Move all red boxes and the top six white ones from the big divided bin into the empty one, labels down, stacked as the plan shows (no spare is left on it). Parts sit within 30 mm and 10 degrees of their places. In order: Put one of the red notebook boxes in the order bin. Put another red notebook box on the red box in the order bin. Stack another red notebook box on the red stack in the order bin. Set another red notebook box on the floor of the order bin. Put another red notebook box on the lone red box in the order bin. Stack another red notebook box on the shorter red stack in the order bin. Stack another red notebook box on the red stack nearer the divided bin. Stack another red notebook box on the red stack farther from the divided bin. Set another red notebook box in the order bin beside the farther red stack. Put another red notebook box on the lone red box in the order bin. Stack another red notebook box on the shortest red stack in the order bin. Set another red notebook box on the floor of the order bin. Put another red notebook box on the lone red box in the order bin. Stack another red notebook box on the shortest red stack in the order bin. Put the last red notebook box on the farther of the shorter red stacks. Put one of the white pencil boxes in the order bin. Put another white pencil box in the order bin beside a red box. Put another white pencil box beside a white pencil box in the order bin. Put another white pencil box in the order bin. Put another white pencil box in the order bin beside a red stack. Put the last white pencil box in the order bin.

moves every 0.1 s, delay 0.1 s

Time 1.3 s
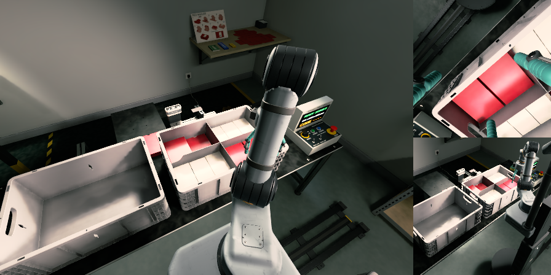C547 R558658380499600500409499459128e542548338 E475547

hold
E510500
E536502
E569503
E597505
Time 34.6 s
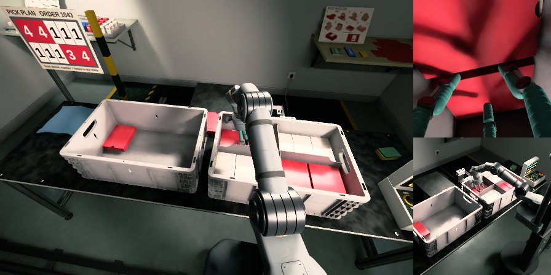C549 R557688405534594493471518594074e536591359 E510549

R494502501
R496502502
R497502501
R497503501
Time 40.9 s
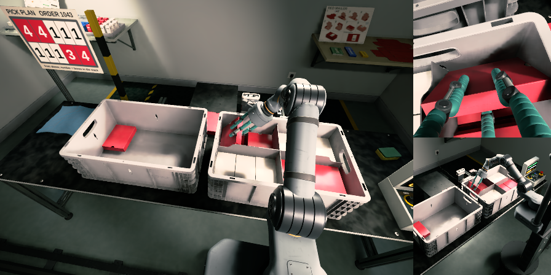C549 R535671409442581511476470592045e567581353 E510549

R503460500
R503451500
R502446500
R500444500
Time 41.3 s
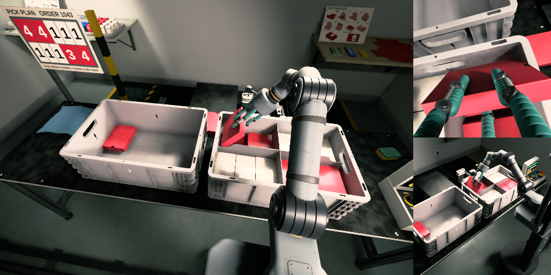C549 R537653409442581511476471592045e567574348 E510549

R491447502
R480454504
R464472507500499501500
R453491508500498501500
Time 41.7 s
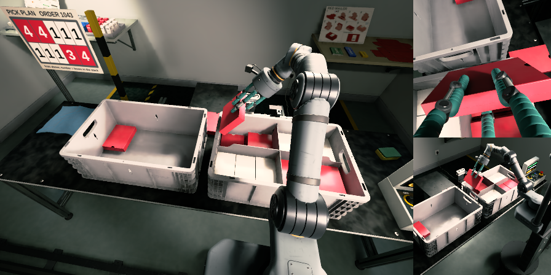C549 R532632410442581511476471592045e565568345 E510549

R456500507500498501500
R469501506
R486500503
R496499501
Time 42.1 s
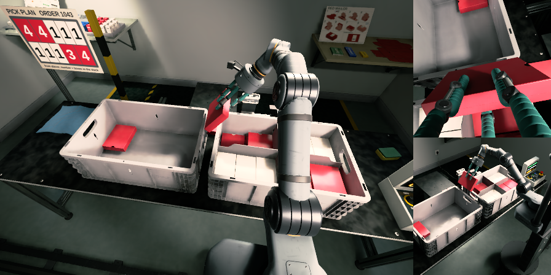C549 R516632413442581509473471592045e555570347 E510549

hold
hold
R500500499
B500504500
B499511500
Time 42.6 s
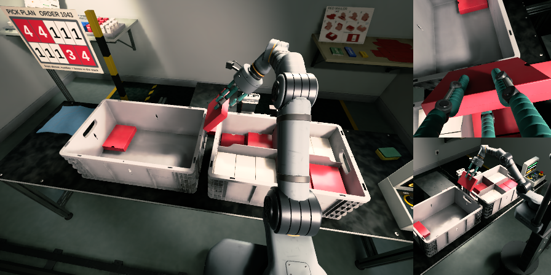C549 R515632413442581509474471592045e555570347 E510549

B499519500
B500527500
B499534500
B499540500
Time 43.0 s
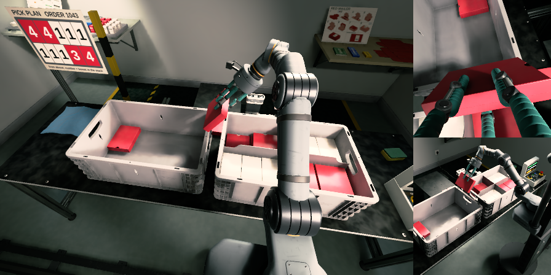C549 R515632413442581509474470592045e556570347 E510549

B499546500
B498552500
B499558500
B499562500
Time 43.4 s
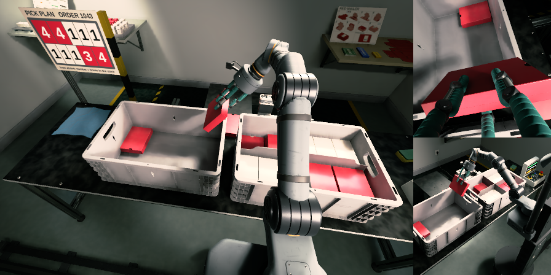C549 R515632413442581509474470592045e557570347 E510549

B498566500
B498568500
B498570500
B498572500
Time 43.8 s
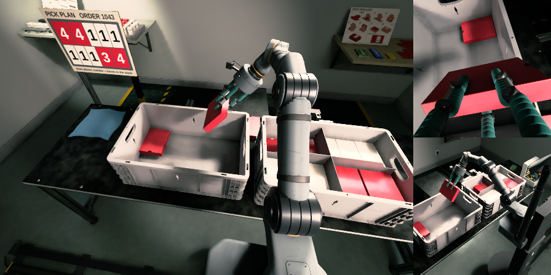C549 R515632413442581509474471592045e558570347 E510549

B498573500
B498572500
B499570500
B499568500
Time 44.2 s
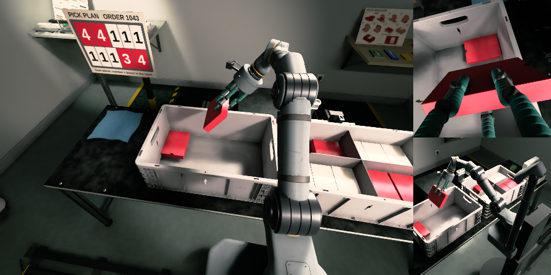C549 R516632413442581509474471592045e559570347 E510549

B498565500
B498561500
B498557500
B499552500
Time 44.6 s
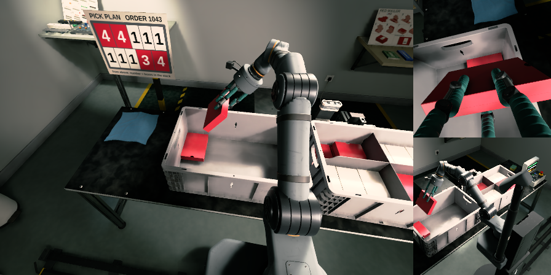C549 R516632413442581509474471592045e558570347 E510549

B499546500
B499539500
B499532500
B499525500
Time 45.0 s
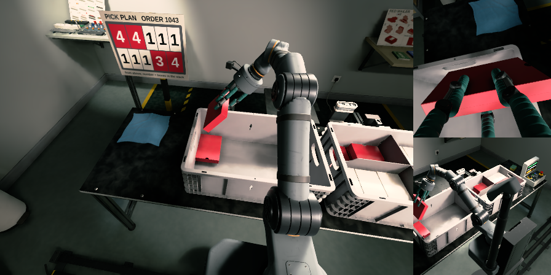C549 R516632413442581509474471592045e557570347 E510549

B500518500
B500511500
hold
hold
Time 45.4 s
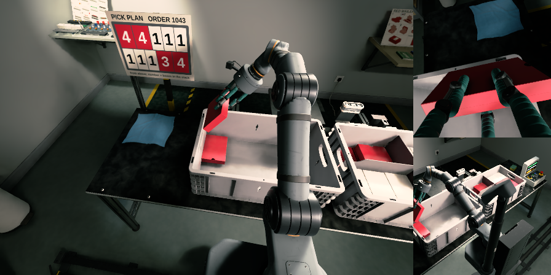C549 R516632413442581509474471592045e555570347 E510549

hold
hold
hold
hold
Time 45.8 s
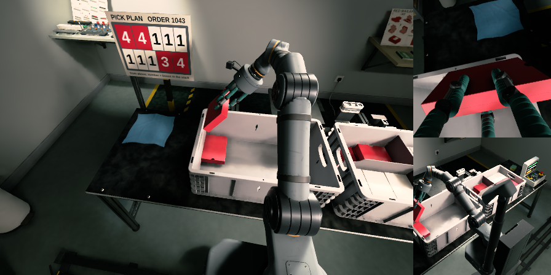C549 R516632413442581509474471592045e555570347 E510549

hold
hold
R501515500
R501531500
R501543503
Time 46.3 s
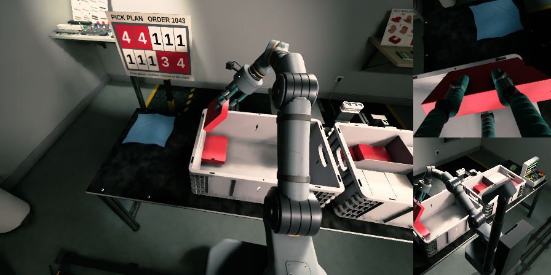C549 R516634413442581509474471592045e555570348 E510549

R501548505
R500552505
R498551503
R498546502
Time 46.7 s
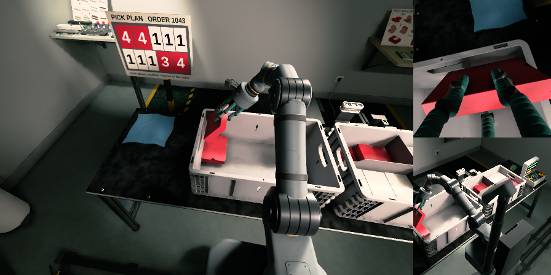C549 R516655415441580509474471592045e555577352 E510549

R498540501
R499531500
R499523500
R498519500
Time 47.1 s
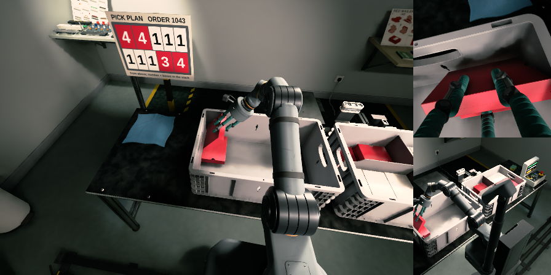C549 R515672415441580509474471592045e554585357 E510549

R498518500
R498518500
R498516500
R499510500
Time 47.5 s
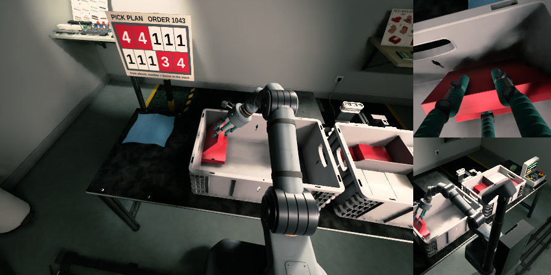C549 R514681415442581509474471592045e554590359 E510549

hold
hold
hold
R500500499500500499540
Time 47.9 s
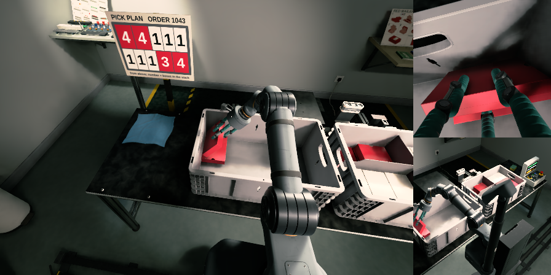C549 R514683415442581509474470592045e554592359 E510549

R501500499500500499540
R501500500500500499540
R502500500499500499540
R501501500499500499540
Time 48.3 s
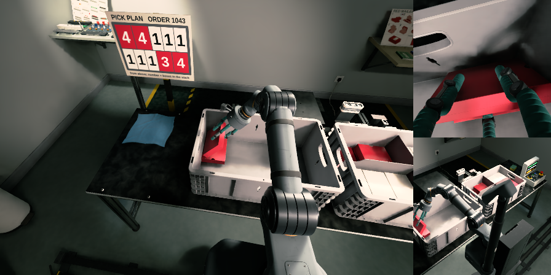C549 R514684415443582509474471592066e553592359 E510549

R501501500500500499540
R501500499500500498540
R501500499500500498540
R501504500500500497500
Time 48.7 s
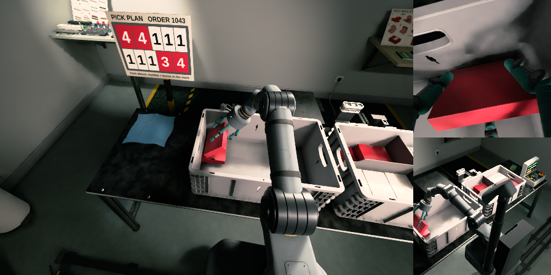C549 R514684415445583509473472592101e553591359 E510549

R501507500499500496500
R501511500499500495500
R501514500499500494500
R499517500500500494500
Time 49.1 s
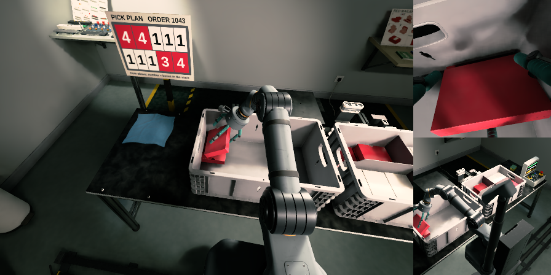C549 R515688415450586508471475592128e551592360 E510549

R497520500500500495500
R496521500
R496519501500500499500
R499512501
